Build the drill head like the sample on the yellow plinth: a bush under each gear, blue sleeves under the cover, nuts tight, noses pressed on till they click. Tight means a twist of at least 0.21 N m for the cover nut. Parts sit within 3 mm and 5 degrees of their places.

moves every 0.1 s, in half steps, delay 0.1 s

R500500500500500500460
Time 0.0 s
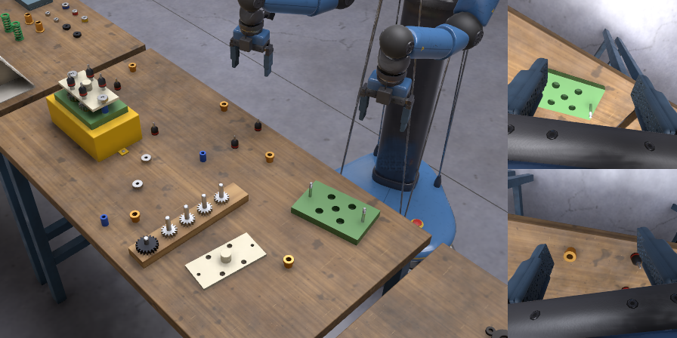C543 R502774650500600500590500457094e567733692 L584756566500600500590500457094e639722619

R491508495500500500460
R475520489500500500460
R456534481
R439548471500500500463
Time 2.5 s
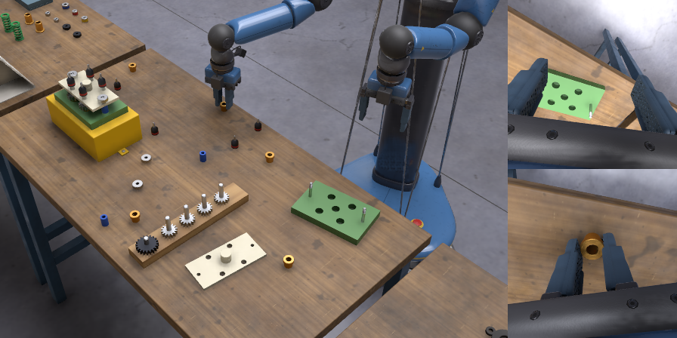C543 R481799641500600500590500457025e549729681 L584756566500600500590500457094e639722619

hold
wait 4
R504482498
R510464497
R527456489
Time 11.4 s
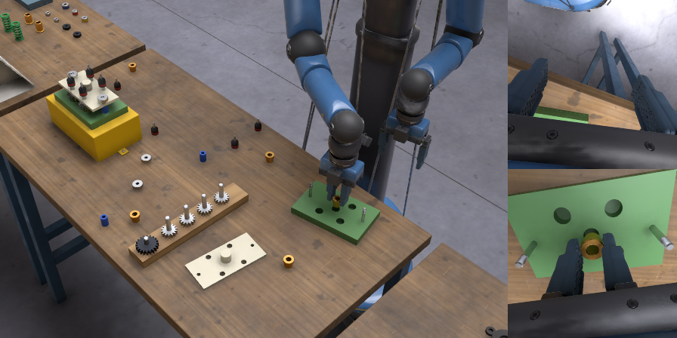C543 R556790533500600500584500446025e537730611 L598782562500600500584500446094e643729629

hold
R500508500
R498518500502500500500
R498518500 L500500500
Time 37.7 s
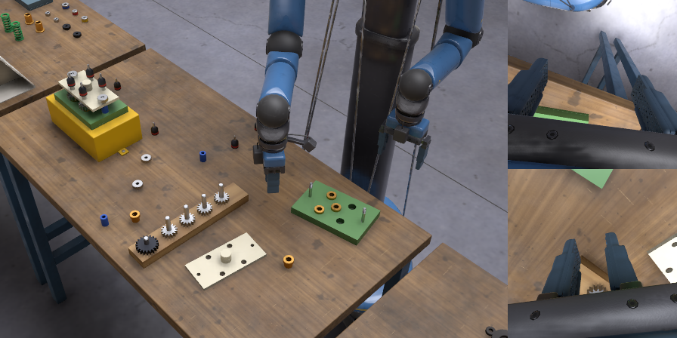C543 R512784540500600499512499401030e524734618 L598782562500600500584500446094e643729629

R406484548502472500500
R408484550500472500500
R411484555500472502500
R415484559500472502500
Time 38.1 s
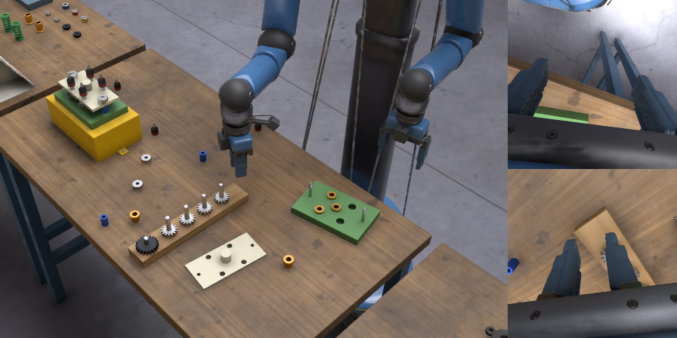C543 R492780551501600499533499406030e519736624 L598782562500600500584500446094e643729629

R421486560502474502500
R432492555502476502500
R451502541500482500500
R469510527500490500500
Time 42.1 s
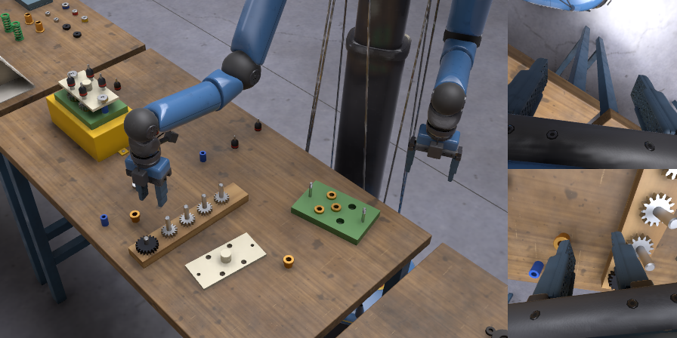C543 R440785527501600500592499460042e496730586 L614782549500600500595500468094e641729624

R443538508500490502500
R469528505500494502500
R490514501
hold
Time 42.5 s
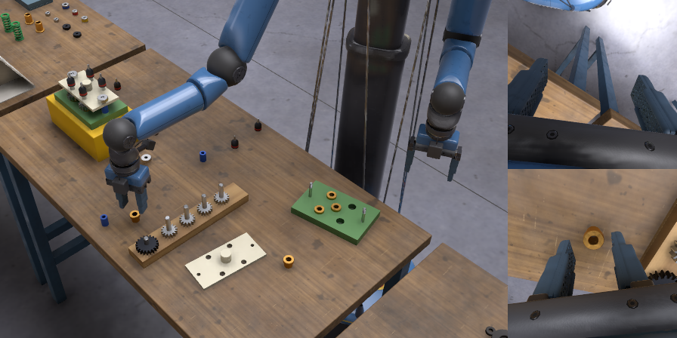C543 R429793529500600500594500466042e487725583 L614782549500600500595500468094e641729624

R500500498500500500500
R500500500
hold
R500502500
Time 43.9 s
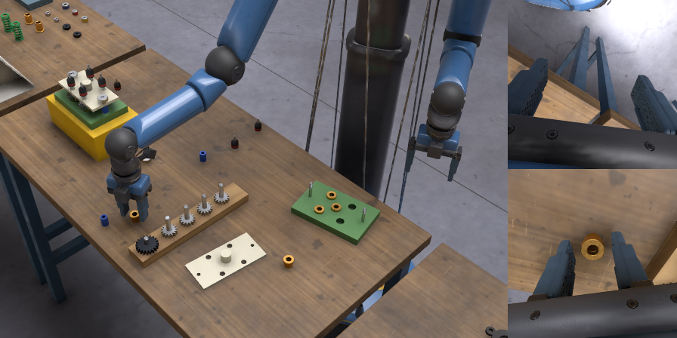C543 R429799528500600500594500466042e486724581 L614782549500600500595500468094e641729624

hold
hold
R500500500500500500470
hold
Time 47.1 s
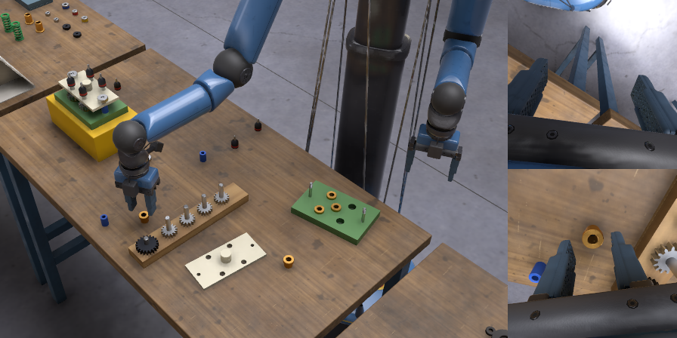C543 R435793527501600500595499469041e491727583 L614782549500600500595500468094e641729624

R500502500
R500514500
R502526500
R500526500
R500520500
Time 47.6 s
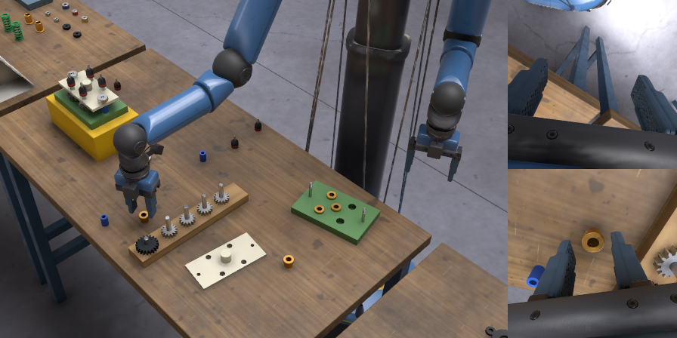C543 R435796527501600500595499469041e491727583 L614782549500600500595500468094e641729624

R500512500
hold
hold
R500498500500500502460
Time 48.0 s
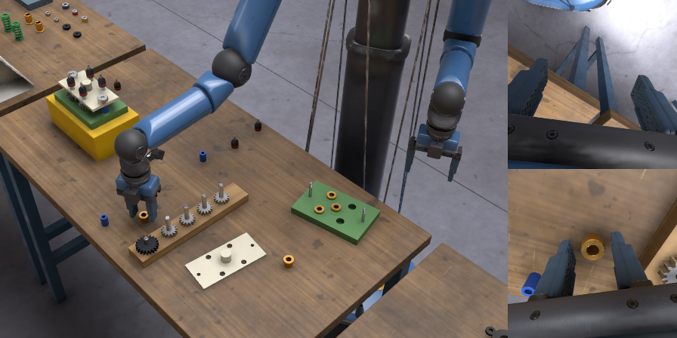C543 R435800527501600500595499469041e490726583 L614782549500600500595500468094e641729624

R500498500500500502460
R500500500500500500460
R500500500
R500500500500500500464
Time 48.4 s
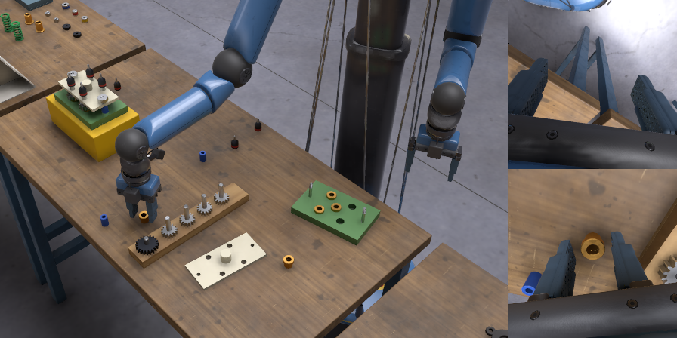C543 R435799527500600500595500469036e490727583 L614782549500600500595500468094e641729624

hold
hold
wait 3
R506476501
R516454500
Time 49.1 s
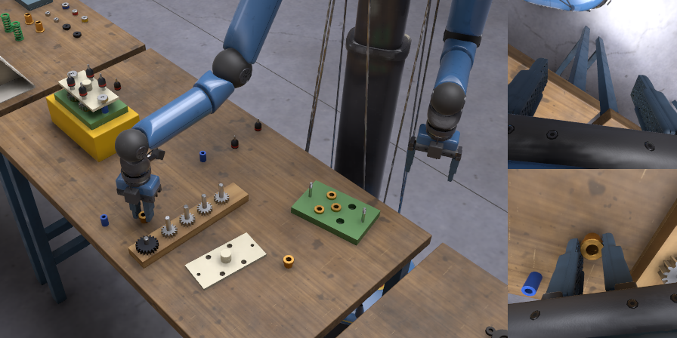C543 R435799527500600500595500469024e490727583 L614782549500600500595500468094e641729624

R538440498
R563434497500498500500
R577434498
R583438497502498498500
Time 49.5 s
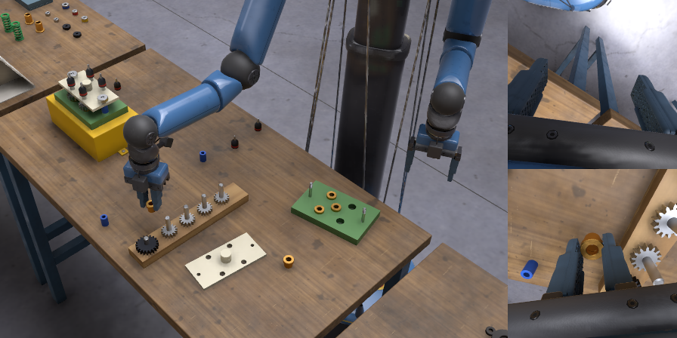C543 R443787527499600500595500470024e497730586 L614782549500600500595500468094e641729624

R591450496
R595464496500498498500
R599484497500496498500
R603500495500496498500
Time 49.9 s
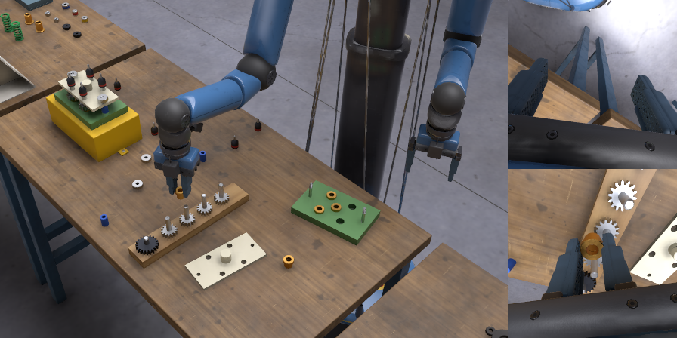C543 R462776526500600500596500471024e506734591 L614782549500600500595500468094e641729624

R605508496
R605512496500498500500
R605514496
R603516497500498498500
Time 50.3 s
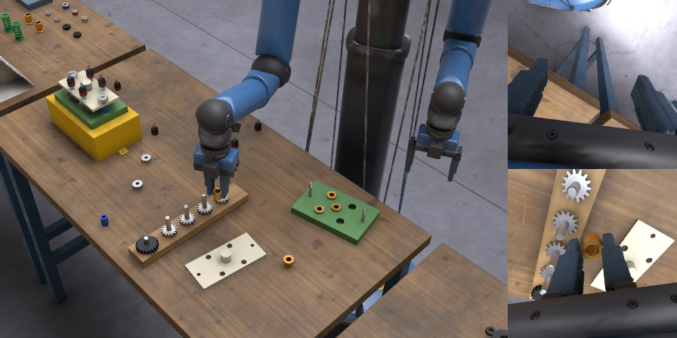C543 R485777525499600500596501473024e516737597 L614782549500600500595500468094e641729624

R603516497500496498500
R603514495
R603514495500498498500
R603514495498496498500
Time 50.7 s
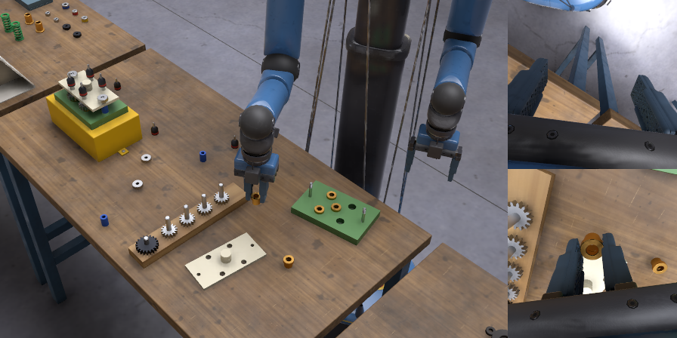C543 R508781525499600501597501475024e521739601 L614782549500600500595500468094e641729624

R603516495
R603516495500498498500
R603514495
R601514495500498498500
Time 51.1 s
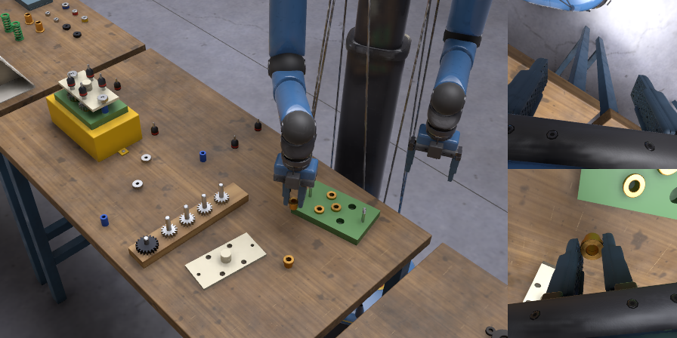C543 R531784524500600500597500477024e525739602 L614782549500600500595500468094e641729624

R597518495500496500500
R587520496
R563520497
R536520498
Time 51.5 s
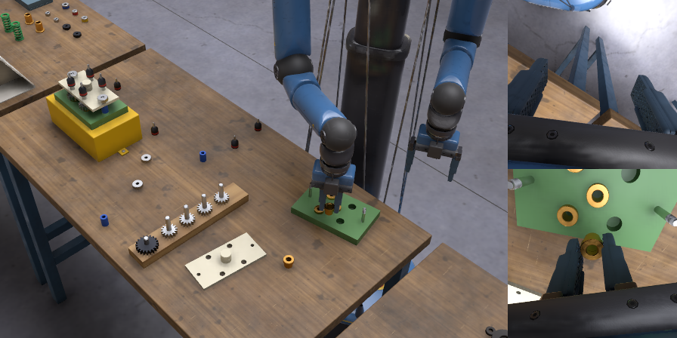C543 R552788523499600500598501479024e530738599 L614782549500600500595500468094e641729624

R516512498
hold
hold
hold
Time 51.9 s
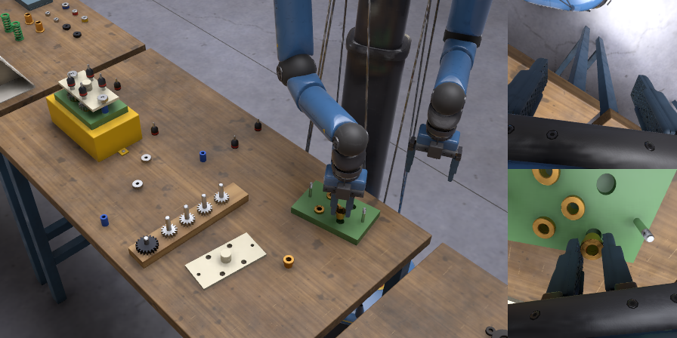C543 R557791523500600500598500479024e531738598 L614782549500600500595500468094e641729624

hold
R502510498
R502520498
R500520500
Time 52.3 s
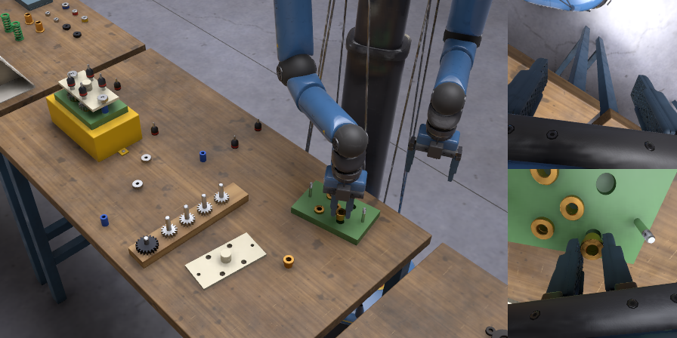C543 R557792522500600500598500479024e531738598 L614782549500600500595500468094e641729624

R500514500
R500508500
hold
hold
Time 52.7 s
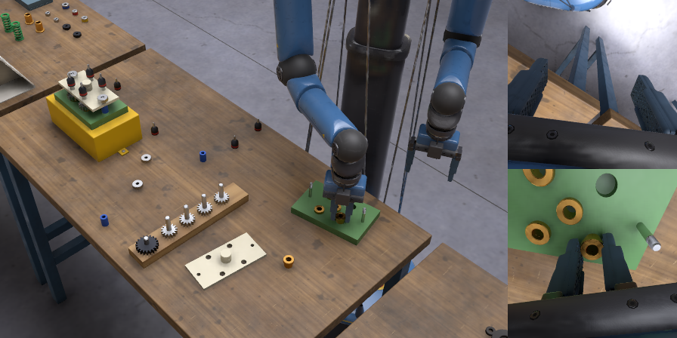C543 R557795522500600500598500479024e531738598 L614782549500600500595500468094e641729624

hold
R500506500
R500512500
R500514500
R500512500500492500500
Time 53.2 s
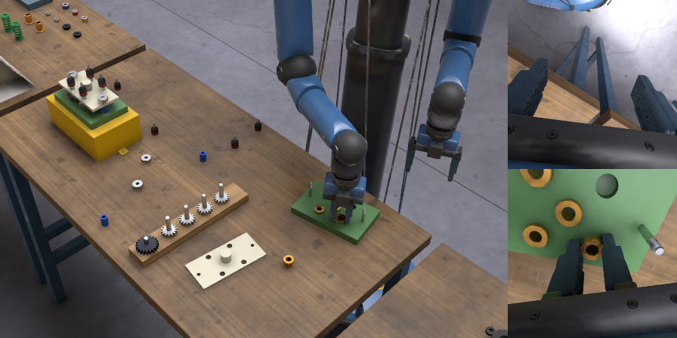C543 R557797522500600500598500479024e531738598 L614782549500600500595500468094e641729624

R500508500500460498500
R500502500500428498500
R500502500498412500500
R500502500498414500500
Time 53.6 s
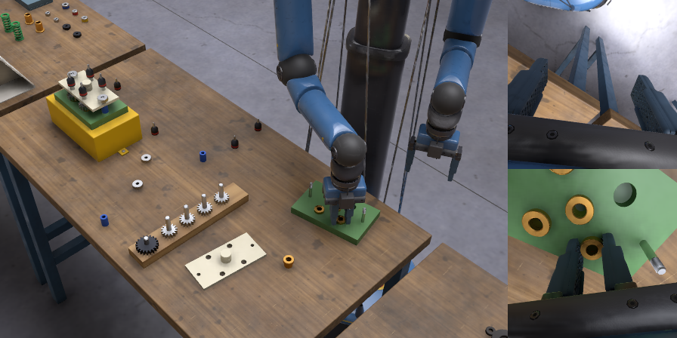C543 R557798522501600500599499516024e531738597 L614782549500600500595500468094e641729624

R500500500500446500500
R500496500
hold
R500496500500498500500
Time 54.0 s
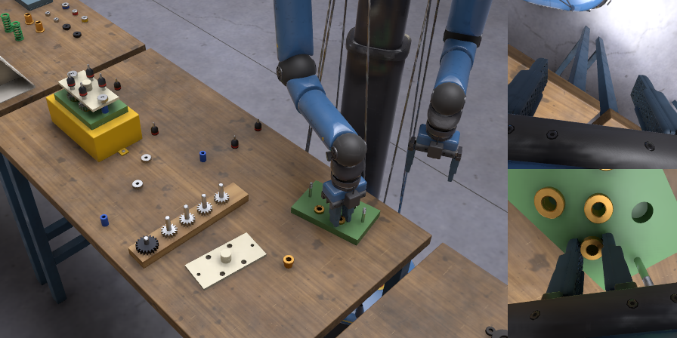C543 R557798522500600500589499546024e531738598 L614782549500600500595500468094e641729624

hold
hold
R500496500500498500510
R500496500500498500509
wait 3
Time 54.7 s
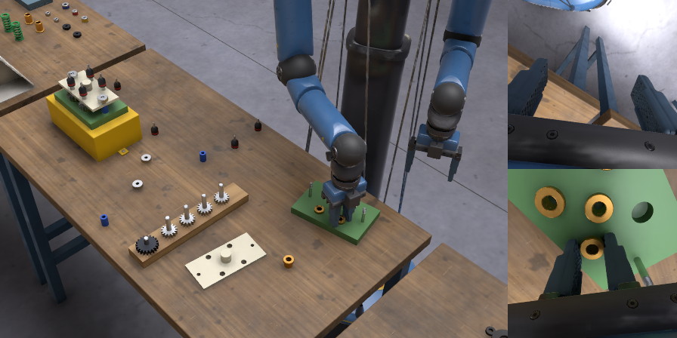C543 R557798522500600500588499547033e531738598 L614782549500600500595500468094e641729624

hold
R496490502500500500495 L489500493500500500460
R492470499500502500500 L466502480500500500460
R474460495500506500500 L442506463500500500460
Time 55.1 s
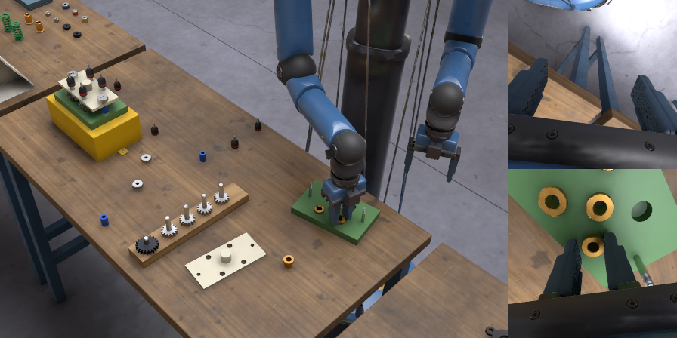C543 R556796522500600500588499547028e531738598 L612782548500600500595500468094e642729623

R451462491500510500500 L421508449
R425472486500514500500 L410506444500500500462
R405482481500518500500 L406506441
R396488480502520500500 L404508441
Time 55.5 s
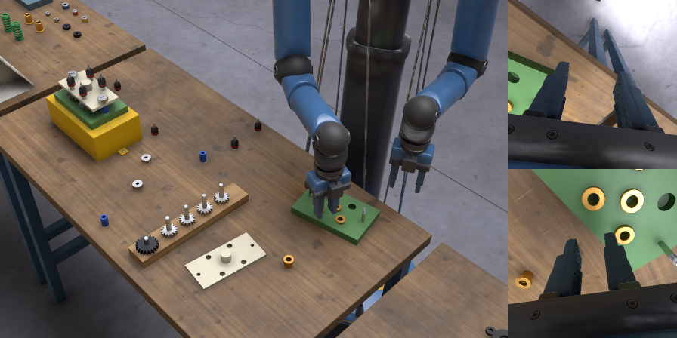C543 R544788520501600500592499539028e528738598 L595784537500600500595500468044e641736604

R394490480500520502500 L406506441
R394490480500520502500 L408506443
R394490480500520502500 L408506443
R396488480500520502500 L408508441
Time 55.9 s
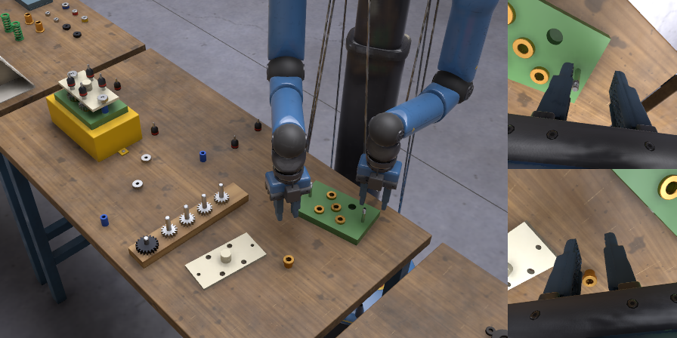C543 R520786515501600500597499524028e524737595 L574786524501600500595499468042e628740585

R396488480500522500500 L406508441
R394490480500522500500 L406506441
R394490480500520502500 L406506441
R396488480500520502500 L408506443
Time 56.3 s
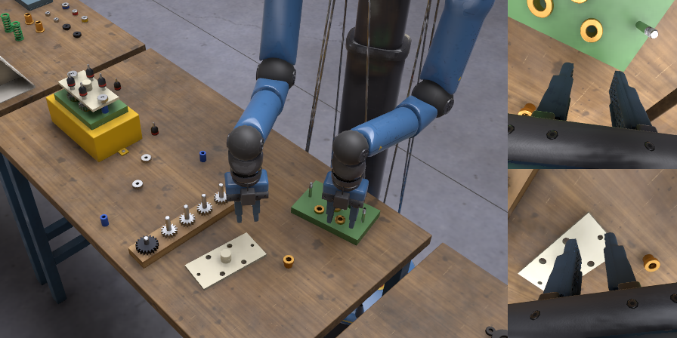C543 R497784511501600500600499508028e518735589 L553788510501600500595499468042e612738568

R396488480500520502500 L408506443
R396488480500520502500 L410508444
R396490480500520500500 L413510446
R396492480500520500500 L430514456
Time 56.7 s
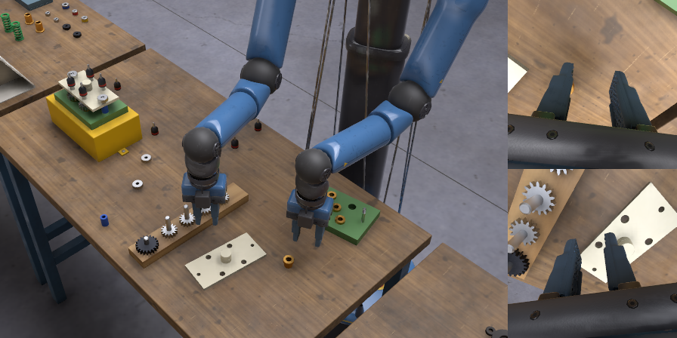C543 R474781507501600500600499493028e508731580 L533790498501600500595499468042e594729553

R394494480500520502500 L455518471
R397498483500520502500 L477516485
R405506483500520502500 L492508495
R425512486500516502500
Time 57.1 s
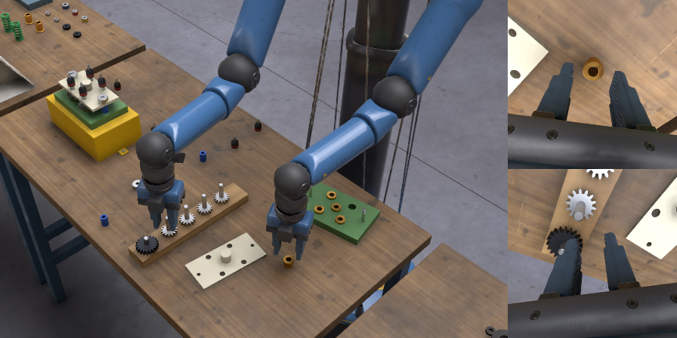C543 R448782502501600500597499476028e492719568 L524793492500600500595500468042e583719544

R451516491500510500500
R474516495
R490508499498502502500
R498500500
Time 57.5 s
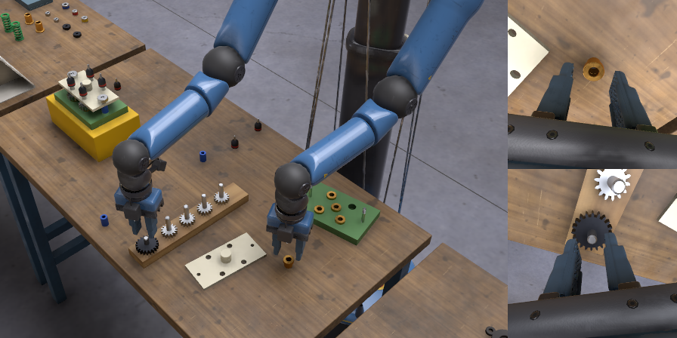C543 R440785501501600500596499471028e486713564 L524793492500600500595500468042e583719544

L500498500
hold
hold
L502512498
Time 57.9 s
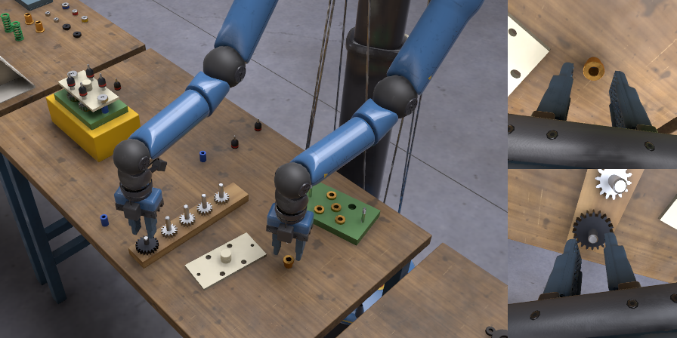C543 R440784501500600500596500471028e487714565 L524793492500600500595500468042e583719544

L502524496
L502528496
L502524500
L502514502
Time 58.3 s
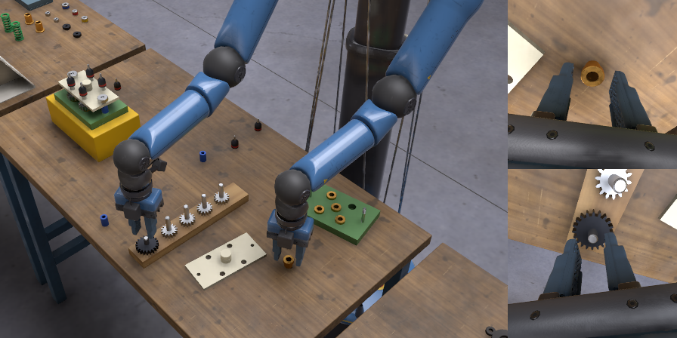C543 R440785501500600500596500471028e487714565 L524798492500600500595500468042e582718543

L500502500500500500500
L500498500
L500500500500500500460
L500500500500500500460
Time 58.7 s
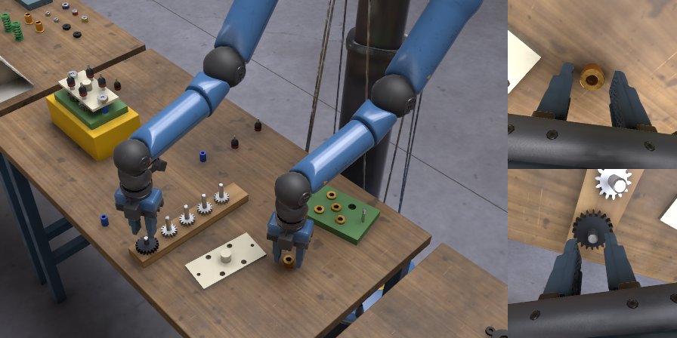C543 R440784501500600500596500471028e487714565 L524799492500600500595500468042e581718543

L500498500500500500460
L500498500500500500465
hold
hold
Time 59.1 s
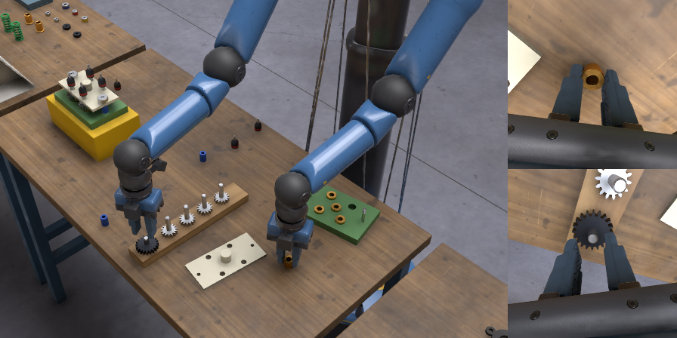C543 R440784501500600500596500471028e487714565 L524799492500600500595500468025e581717542

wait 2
L504480504500502500500
L511462511500506500500
L529462529500514500500
L547470549500520500500
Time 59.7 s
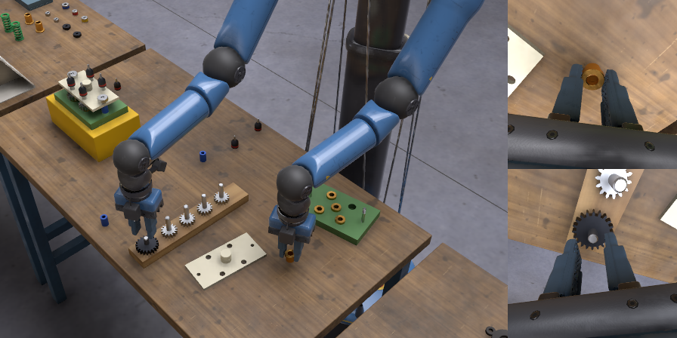C543 R440785501500600500596500471028e487714565 L526794493500600500594500465025e584720545

L563480565500528498500
L572488576500534498500
L576492579502536500500
L576492579502536500500
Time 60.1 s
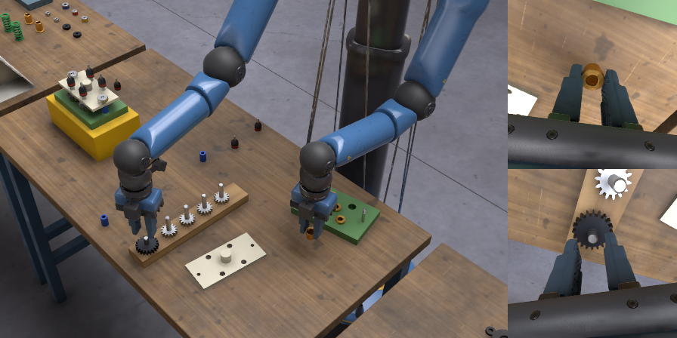C543 R440784501500600500596500471028e487714565 L540790508500600499583500445025e598732558

L576494579500536498500
L576496579500536498500
L572496576500534498500
L565500568500530500500
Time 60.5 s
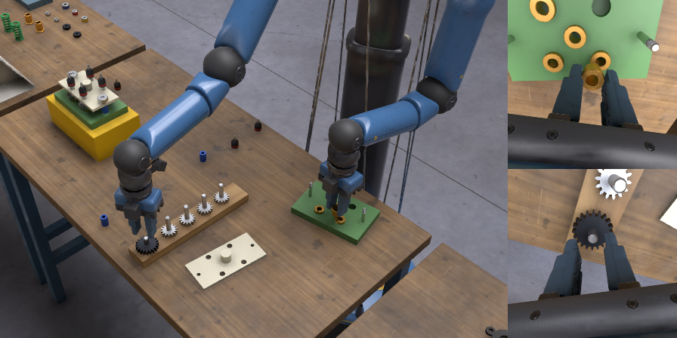C543 R440785501500600500596500471028e487714565 L558788527500600499563499423025e620740577

L549508550502522500500
L529514529502514498500
L513512513
L504504502500502500500
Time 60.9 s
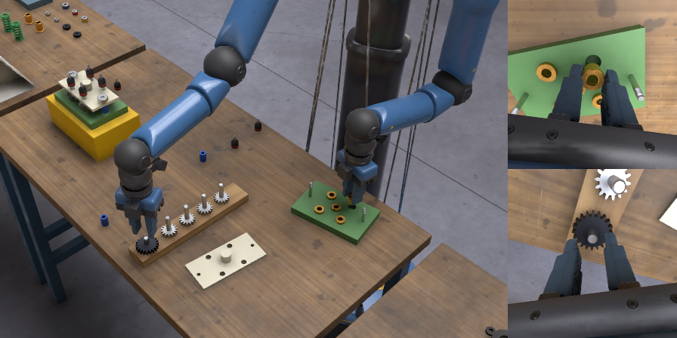C543 R441784501500600500596500471028e487714565 L565790535501600500554500416025e627740583

L500500500
hold
R502502500 L500502500
R502518500 L502510500
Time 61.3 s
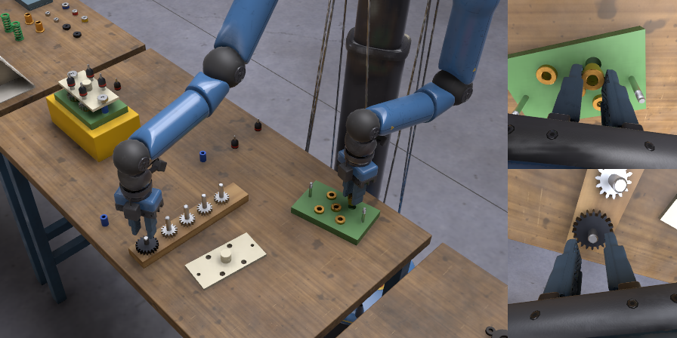C543 R440785501500600500596500471028e487714565 L565791535500600500553500415025e628740584

R500534500 L502518500
R500540500 L502518500
R500534500 L500514500
R500518500 L500508500
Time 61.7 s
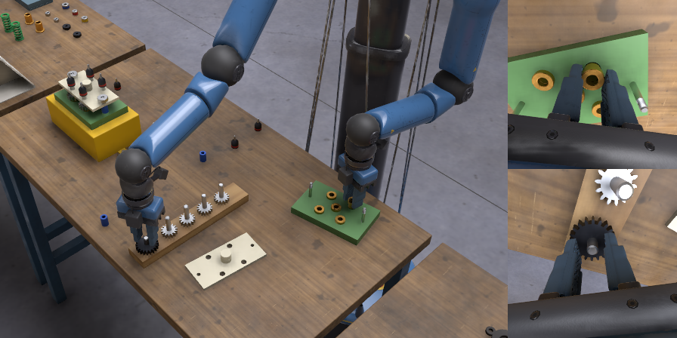C543 R441792501500600500596500471028e486712563 L566794534500600500553500415025e628740584

R500504500500500500500
hold
hold
L500504502500544500500
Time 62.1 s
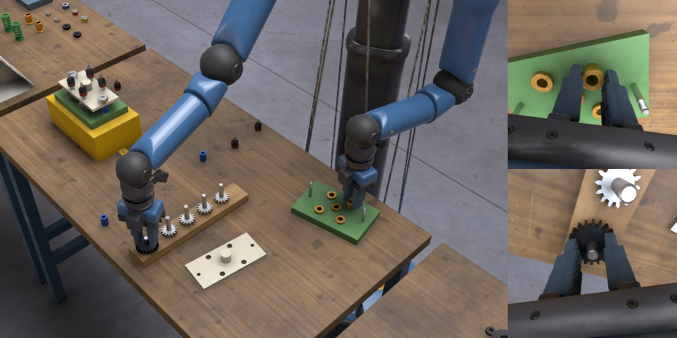C543 R441793501500600500596500471028e485711562 L566795534500600500553500415025e628740584

L500504502500588500500
R500500500 L500502500500602500500
L500500500500596500500
L500504502500560500500
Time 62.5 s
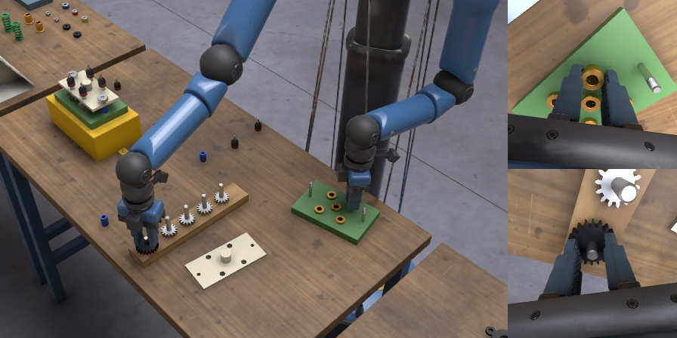C543 R441793501500600500596500471028e485711563 L566795535500600500495500400025e628740584

L500512502
L500514500
L500512500500494500500
L500506500500456500500
